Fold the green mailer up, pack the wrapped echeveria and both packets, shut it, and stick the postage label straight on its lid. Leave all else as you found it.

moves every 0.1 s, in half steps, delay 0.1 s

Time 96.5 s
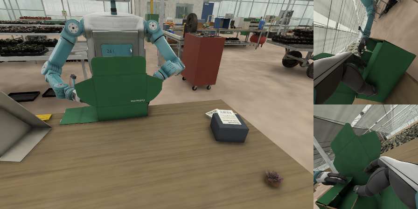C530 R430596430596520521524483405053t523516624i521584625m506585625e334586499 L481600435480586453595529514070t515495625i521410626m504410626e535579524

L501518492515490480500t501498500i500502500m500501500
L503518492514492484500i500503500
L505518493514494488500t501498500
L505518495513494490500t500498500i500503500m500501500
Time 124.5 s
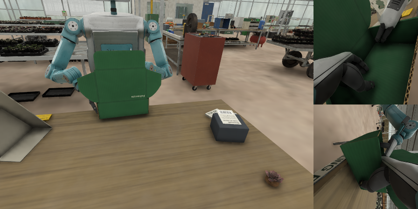C530 R431610422521577440596495527005t517536623i521556624m504557624e346587488 L469612437486599500526504596035t515479624i521428625m504429624e515589520

R500514498500498500500t500502500i500499500m500499500
R502510496510498503500t500499500i500501500m500501500 Lm499496503
R504500497518498504500t500499500i500501500m500502500 Lm499496503
R504486502520500505500t500498499i500502499 Lm499496502
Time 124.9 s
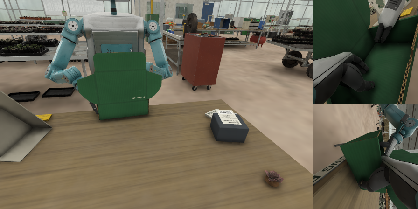C530 R431611422519581445596495527007t517535624i521557625m504558625e347586485 L469612438486599501526503596036t515479624i521428625m504428625e515590521

R501466510512500504500t500498499i500503499m500503500
R498450518t499493499i500508500m500508500
R495432524t498486500i500514501m500514500
R492426527t498481501i500518502m500517501e491488491 Lm500496501
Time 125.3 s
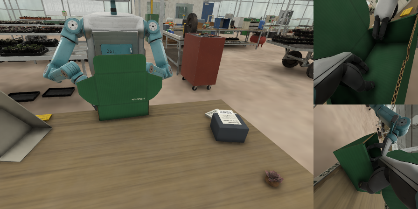C530 R431604424517586453596495526015t517531623i521561624m504561624e348583481 L469613438486599501526503596036t515479624i521428625m504428626e515590521

R493430525t499481501i500519501m500519501e495488489
R492444519504502499500t500482500i500519500m500518500e496488487 L502502500
R487466510508508499500m500513500 L502492502502498500500
R480484501512514498500 L498484502502492498500m500497500
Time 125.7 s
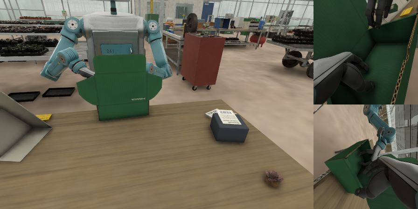C530 R429590429517587453596495526059t515510625i521583626m504584625e347581478 L469613438486599501526502596036t515479624i521428625m504427626e515589521

R474488497517520496500t500498500 L484484496501482494500m500501499
R468488496521526497500 L471488490499472490500m500503499e471498474
R464486495523528497500 L464494485500468488500m500503499e472490464
R464486495523528497500 L464498483500468486500e471486460
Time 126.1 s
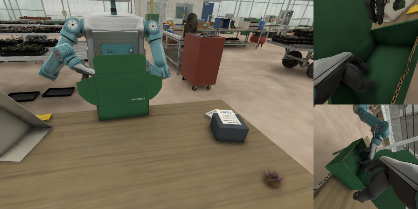C530 R424587429513591461599490511072t515503624i521590625m504590625e344580479 L466610437490599501514501599037t515479624i521428625m504426626e512589518

R466486496523528497500 L464500479498470486500e465484459
R466488498523528497500 L471500474498474488500e460486463
R466488496521528497500 L490500465499484494500
R464488495521528497500 L506500454
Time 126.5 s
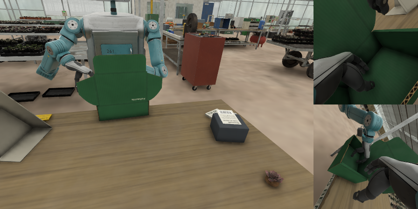C530 R416584429509596475599488488072t515503624i521590625m504590625e342579479 L460610433500600498492502600036t515479624i521428625m504428625e504586509

R464488495521528497500 L515498449
R463490493521528497500 L515500449
R459494491518530498500 L514500451
R455498488514532498500 L514500451
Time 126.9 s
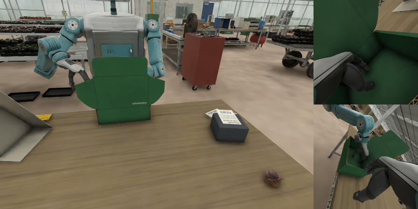C530 R408581429508599488594488466072t515503624i521590625m504590625e339577480 L462610423501600499490501599036t515479624i521428625m504428625e502583504

R451504488512532500500 L516500450
R449508485508532501500e481502522 L513488459
R448514483506534501500e483506526 L508450487
R446516481504536501500e482506528 L502418512
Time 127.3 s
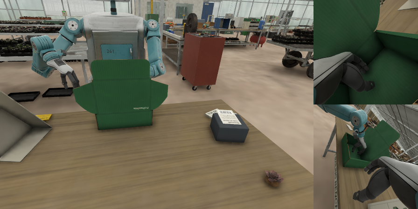C530 R398582426507600495583492444072t515503624i521590625m504590625e334577483 L465609413500600499490501599036t515479624i521428625m504428625e500578498

R444516481502536502500 L501404526
R444518481502534502500 L499408526e523468477
R446520481502534502500 L499422522e536456472
R446518479502536502500 L500442516e533458476
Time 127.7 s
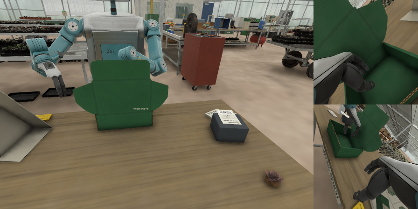C530 R386585422505600496566494425072t515503624i521590625m504590625e331578489 L465590417500600498490502599036t515479624i521428625m504428625e503573495

R446518481501536504500 L501470510e518474486
R444518481501536504500
R444518479502534502500
R446522479502534502500
